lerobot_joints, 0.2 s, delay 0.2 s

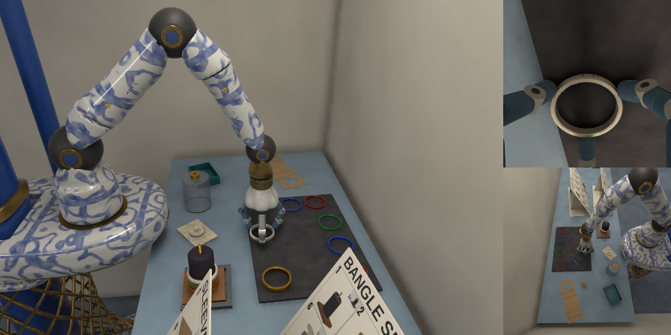R joints -5 40 -2 114 3 26 37, 482 23 24, 1 0 -100, 81 -59 1, 66, tips 0 -40 146, 34 20 147, -37 21 146. Torso joints 533. Base. Camera 395 -754 673, 7 86 -50, 100 -9 -2
{"j1.pos": -4.6, "j2.pos": 39.5, "j3.pos": -1.9, "j4.pos": 114.0, "j5.pos": 2.8, "j6.pos": 25.8, "j7.pos": 36.8, "grip.pos": 46, "thumb_x.pos": 0.0, "thumb_y.pos": -40.3, "thumb_z.pos": 146.4, "index_x.pos": 34.3, "index_y.pos": 20.0, "index_z.pos": 146.6, "middle_x.pos": -36.6, "middle_y.pos": 21.0, "middle_z.pos": 146.2, "t1.pos": 532.5, "forward.pos": 0.0, "left.pos": 0.0, "turn_left.pos": 0.0}

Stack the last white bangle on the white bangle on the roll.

{"j1.pos": -3.0, "j2.pos": 26.1, "j3.pos": -1.6, "j4.pos": 123.9, "j5.pos": 2.3, "j6.pos": 21.0, "j7.pos": 34.2, "grip.pos": 36, "thumb_x.pos": 0.0, "thumb_y.pos": -36.1, "thumb_z.pos": 145.7, "index_x.pos": 29.2, "index_y.pos": 16.7, "index_z.pos": 145.7, "middle_x.pos": -32.0, "middle_y.pos": 18.5, "middle_z.pos": 146.2, "t1.pos": 532.7, "forward.pos": -0.1, "left.pos": -0.1, "turn_left.pos": 0.0}
